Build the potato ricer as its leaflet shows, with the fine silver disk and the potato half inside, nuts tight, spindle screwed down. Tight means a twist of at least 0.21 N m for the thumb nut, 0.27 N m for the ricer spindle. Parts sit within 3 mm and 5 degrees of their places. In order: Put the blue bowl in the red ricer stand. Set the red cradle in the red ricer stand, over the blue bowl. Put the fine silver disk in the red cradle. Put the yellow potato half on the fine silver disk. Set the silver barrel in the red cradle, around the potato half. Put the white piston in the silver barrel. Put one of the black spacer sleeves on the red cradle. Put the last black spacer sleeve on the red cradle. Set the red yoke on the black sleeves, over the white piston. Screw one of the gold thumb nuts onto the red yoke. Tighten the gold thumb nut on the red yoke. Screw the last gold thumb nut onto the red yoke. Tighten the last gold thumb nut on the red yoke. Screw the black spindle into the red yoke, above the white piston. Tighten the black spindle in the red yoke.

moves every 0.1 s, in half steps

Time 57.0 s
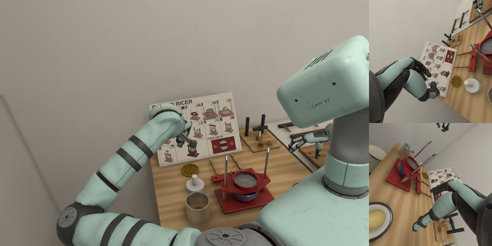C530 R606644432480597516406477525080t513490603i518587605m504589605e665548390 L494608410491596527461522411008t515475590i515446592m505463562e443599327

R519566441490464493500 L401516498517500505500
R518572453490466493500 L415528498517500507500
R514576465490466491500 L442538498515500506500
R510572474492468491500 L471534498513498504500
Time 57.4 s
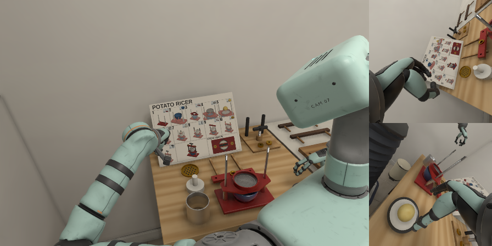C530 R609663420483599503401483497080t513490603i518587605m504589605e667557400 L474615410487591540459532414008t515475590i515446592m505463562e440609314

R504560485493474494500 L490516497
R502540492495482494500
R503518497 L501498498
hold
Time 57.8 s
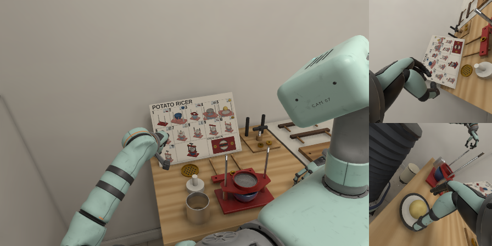C530 R610671419486599498402486487080t513490603i518587605m504589605e669568405 L474616411486590542460533415008t515475590i515446592m505463562e440612312

hold
hold
hold
R499508498t500504501i500496500m500495500
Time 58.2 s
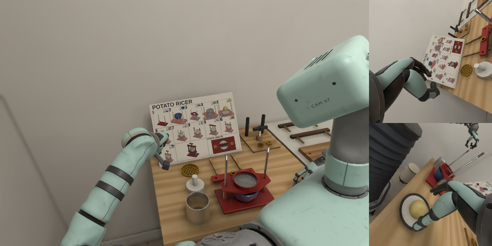C530 R610671419486599498402486487080t513490603i518587605m504589605e669568405 L474616411486590542460533415008t515475590i515446592m505463562e440612312

R499518498i500496500m500494500
R499522498i500497500m500494500
R499522498t500506500i500501499m500494500
R499520496t500506500m500494500
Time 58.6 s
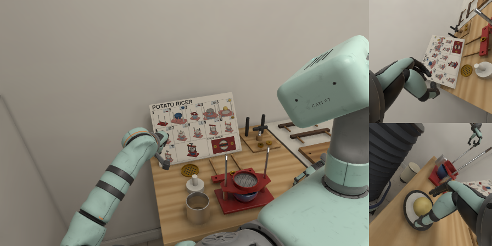C530 R610677419486599498402486487071t513496605i517579607m504580605e672575405 L474616411486590542460533415008t515475590i515446592m505463562e440612312

R499516496t500505500i500503498m500494500
R499512498t500505500i500508498m500495500
R501506498t500505500m500495500
Rt500506500m500495500
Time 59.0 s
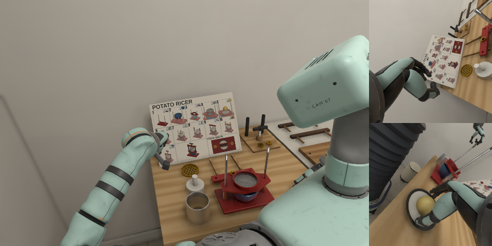C530 R609679419487599498402487487067t513500604i517586605m504574605e673578405 L474616410486590542460533415008t515475590i515446592m505463562e440612312

R501502498t500506500m500495500 L501498498
Rt500507500m500495500
Rm500495500
R499502498t500507500m500495500
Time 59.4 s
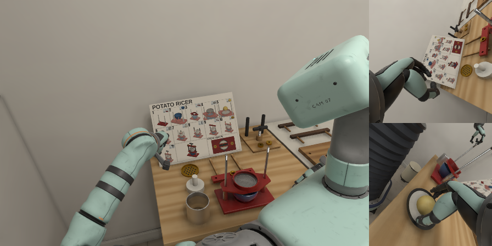C530 R610679419487599499402487487062t513502604i517587605m504568605e673578405 L474616411486590542460533415008t515475590i515446592m505463562e440612312

Rt500508500m500495500
Rt500507501m500495500
Rt500507501m500495500
Rm500495500
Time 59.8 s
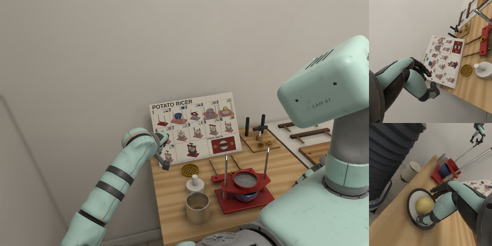C530 R610679419487599499402487487057t512505604i517587605m504562605e673578405 L474616410486590542460533415008t515475590i515446592m505463562e440612312

Rm500495500
Rt500505500m499500500
Rt500503500i500498501
Rt501508500i500496501m500499499
Rt501512500i500493502m500496499
hold
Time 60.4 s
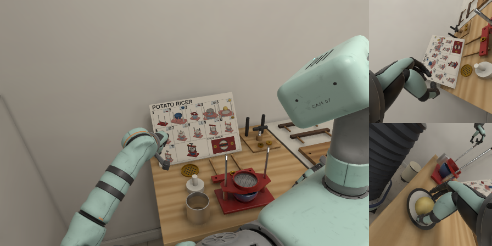C530 R610679419487599499402487487054t513506604i517583606m503561605e673578405 L474616410486590542460533415008t515475590i515446592m505463562e440612312

Rt501512499i500496501m500496499
hold
Ri500498500m501495499
Rt500510500i500498500m501493499
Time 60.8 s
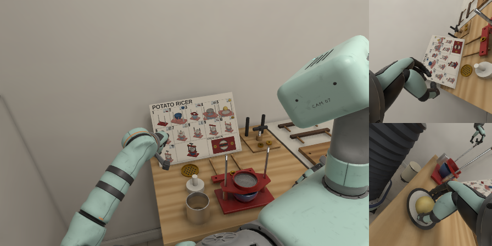C530 R610679419487599499402487487049t513508604i517578607m503561605e673578405 L474616411486590542460533415008t515475590i515446592m505463562e440612312

R499498498
R499492498t499510500i500499500
R499482498t499511499m500492498
R501470498
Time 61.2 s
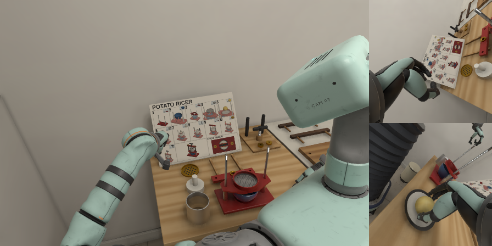C530 R609677419486599498402486487047t513509605i517577607m503562606e672577405 L474616411486590541460533415008t515475590i515446592m505463562e440612312

R501470496
hold
hold
R501496498
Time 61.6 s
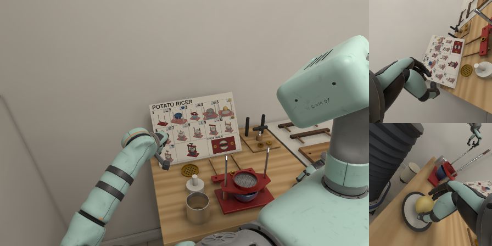C530 R609674419486599498402486487047t513509604i517577607m503562606e671572405 L474616411486590542460533415008t515475590i515446592m505463562e440612312

hold
R499488504500496500500
R496472513500492500500
R483456529502486501500
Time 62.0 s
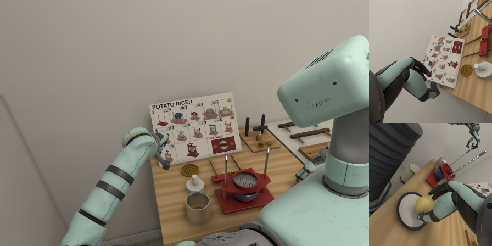C530 R608670422486599498403486482047t513509604i517577607m503562606e670571405 L474616411486590542460533415008t515475590i515446592m505463562e440612312

R464446544501478502500
R450444552499476502500
R439450553499476502500
R430456548502478501500
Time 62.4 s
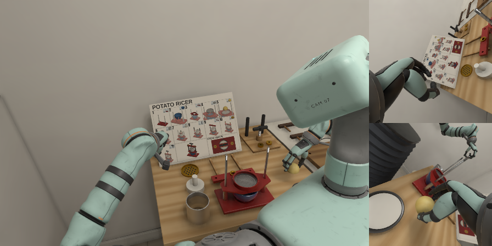C530 R596659433485599495408484465047t513509604i517577607m503562606e672578407 L474616411486590542460533415008t515475590i515446592m505463562e440612312

R422458540502480501500
R415462528502478501500
R409466511502478501500
R406468496501478502500
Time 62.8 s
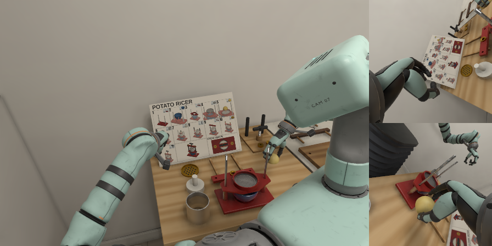C530 R577652438486599493415485449047t513509604i517577607m503562606e665597418 L474616411486590541460533415008t515475590i515446592m505463562e440612312

R406472479501478502500
R411478464501476502500
R417484449501476502500
R426492439501476502500
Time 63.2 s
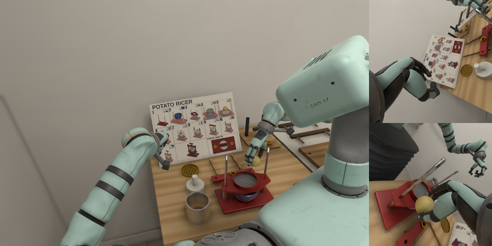C530 R557648429487599491426484434047t513509604i517577607m503562606e649606428 L474616411486590541460533415008t515475590i515446592m505463562e440612312

R436502432499474504500t498509499i500499500m501490497
R450508434499474504500
R472512446501478502500
R488510463499484502500
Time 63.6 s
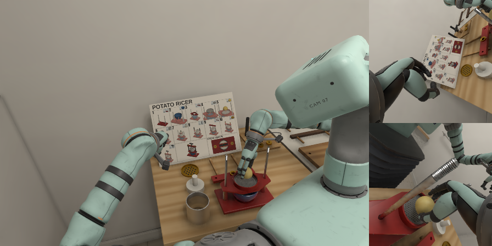C530 R548651417487599489440483422047t512509604i517576607m504562606e638611432 L474616411486590542460533415008t515475590i515446592m505463562e440612312

R497504482
hold
hold
hold
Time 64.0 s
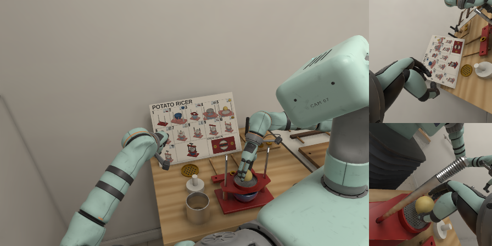C530 R548651415487598488441483421047t512509604i517576607m504562606e637612432 L474616411486590542460533415008t515475590i515446592m505463562e440612312

R503508497504500499500
R504518495507500498500
R503522497
R502520499
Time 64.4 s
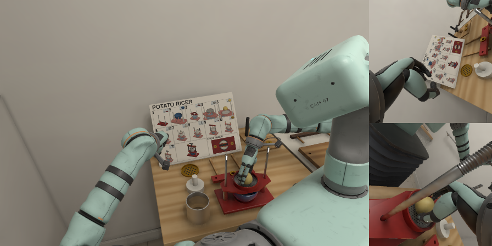C530 R548656415488599491441485421047t512509604i517576607m504562606e637613432 L474616410486590542460533415008t515475590i515446592m505463562e440612312

R502516499
R501512498
Rt500510500
hold
hold
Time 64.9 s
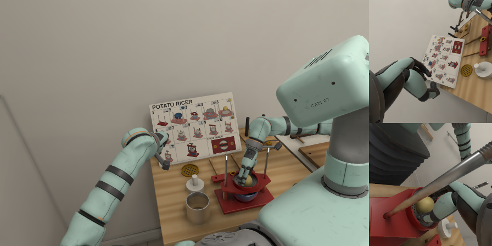C530 R548658415488599491441485421046t512509605i517574607m504562606e637614431 L474616410486590542460533415008t515475590i515446592m505463562e440612312

Rt500505500i500501500m500495499
Rt500500499i500501500m500499500
R501494498t500499500m500501500
R502480499t500499500i500502500
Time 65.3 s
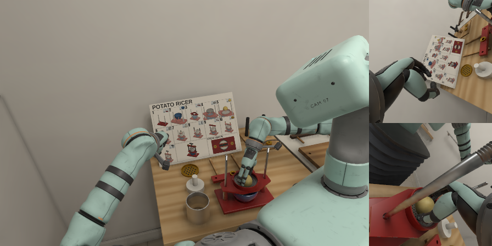C530 R548657415488599491441485421049t512507604i517574607m504563606e637614432 L474617411486590542460533415008t515475590i515446592m505463562e440612312

R502470499
R501468496t500499500m500501500
R501474496i500503499m500506499
Rm500509499
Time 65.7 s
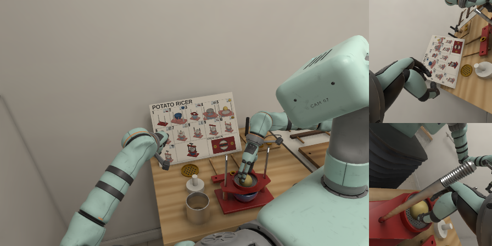C530 R548652415488599491441485421052t512507605i517577607m504566606e637612432 L474616410486590542460533415008t515475590i515446592m505463562e440612312

Ri501503498
Ri501501499
Ri500499499
Ri500497500 Lt500501501i500498501m500500501
Ri500496500 Lt500511509i499485506m500498509
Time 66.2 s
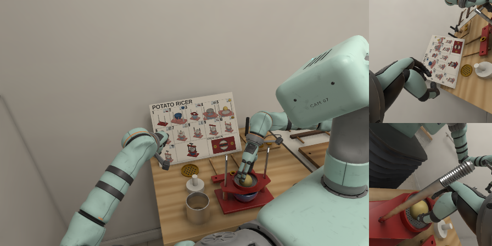C530 R548652415488599491441485421055t512506605i518577606m504572605e637611432 L474616411486590542460533415009t514476591i515444592m505463563e440612312

Ri500496500 Lt500531512i498466506m499477530
Ri500496500 Lt499545504i502455500m498445533
Lt497542493i504461493m499432518
Lt497529487i503477491m500450501
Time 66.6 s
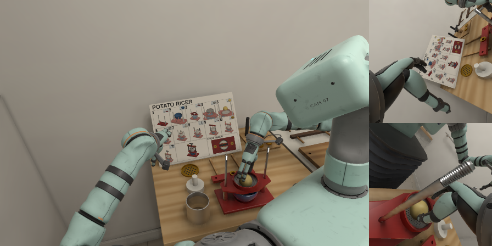C530 R548652415488599491441485421053t512506604i518572606m504572605e637611432 L474616411486590542460533415080t513522597i516396594m503406598e440612312

Lt499514490i503490494
Lm500490495
Lt501502497i501499499
R500484500502504501500 L513504491497512503500t501496503i500505504m500504503
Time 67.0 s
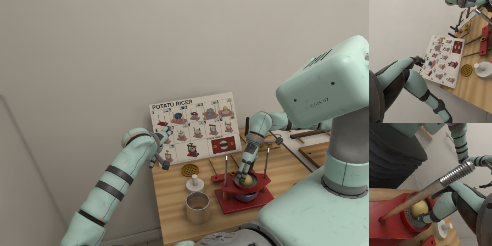C530 R548651415488599491440485421053t512506604i518572606m504572605e637611432 L474617410486590541459533415080t513531589i518390590m503390592e440612312

R501464502501512502500 L531518480494532507500m500505504
R509446511501522504500 L548532470492548512500m500505504
R516438523502530507500 L558542465494556515500t500497503i500504504m500503503e506522502
R524436538502534507500 L563548462496560515500i500503503e510530507
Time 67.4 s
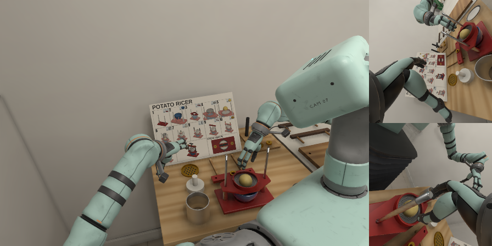C530 R550640420483598496427484433053t512506604i518572606m504572605e644606431 L485625404493591541428523435080t513526594i518396595m503396597e441614311

R532436555502534507500 L562554464495562517500t500498502e511530512
R538440569504534507500 L558562467497562518500i500502501
R542446579504534507500 L551572467499560518500t500498500i500503501m500502500
R543452581503532505500 L543578473501560517500i500500499m500500499
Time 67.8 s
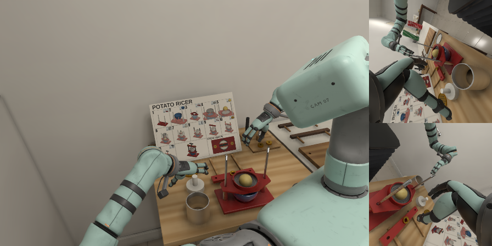C530 R559627436477597503413481454053t512506604i518572606m504572605e655597425 L497640397499591542404510475080t513525595i518399597m503398597e444621312

R543456581505530504500 L533584478504560516500t499499500i500499499m500500499
R545460584505528504500 L521580483504552514500m500499500
R546462586505528504500 L511566491505540512500
R546466586505528504500 L506540495504524507500
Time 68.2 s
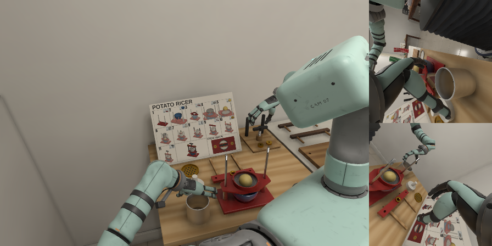C530 R569619456476596511406480473053t512506604i518572606m504572605e661590421 L502657395506589544401501511080t512523596i518398596m503397597e448630315

R545468588507528504500 L501514496501510502500
R545472588507528504500
R545476588508528502500
R545478588508530502500 Lt501500500
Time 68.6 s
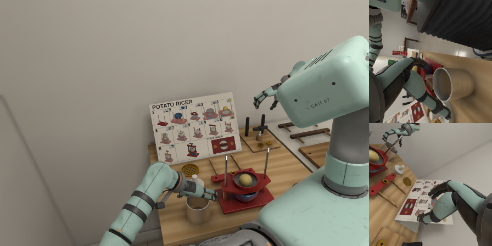C530 R579614477476595520403477493053t512506604i518572606m504572605e661588420 L502658395507589544401501513080t512523595i518398596m503397597e449630315

R545480588508532502500
R545486588508532502500
R545488590508532500500
R542494585508534500500
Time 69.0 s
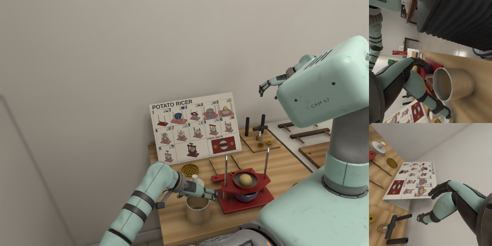C530 R589611498481594530404475516053t512506604i518572606m504572605e659589422 L502658395506589544401501513080t513523596i518398596m503397597e449630315

R538500578510536501500
R531506565511538499500
R522512552511538499500
R517518536509534498500
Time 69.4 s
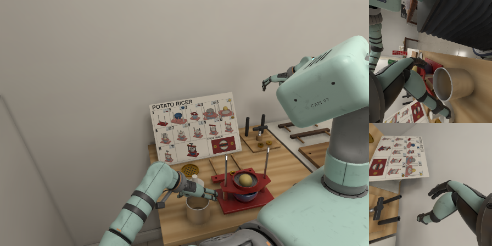C530 R596613512490591539412473540053t512506604i518572606m504572605e656590424 L502658395506589544401501513080t513523596i518398596m503397597e449630315

R509522519509530498500
R502518507506522500500
R498504499504510499500
hold
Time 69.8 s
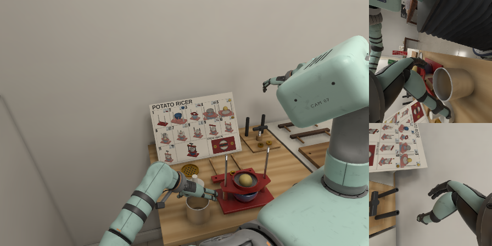C530 R597616515496590544418472550053t512506604i518572606m504572605e657590424 L502658395506589544401501513080t513523596i518398596m503397597e449630315

hold
hold
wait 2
R497496495
hold
